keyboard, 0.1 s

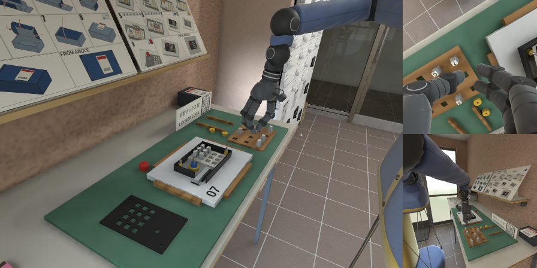R 223 415 882, -14 99 -3, -88 -13 -46, 16, tips 0 -20 177, 15 19 178, -15 18 178. Base. Camera 522, 3 46 89, 100 -6 0

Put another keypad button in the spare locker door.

> d7 f9 w4 x1
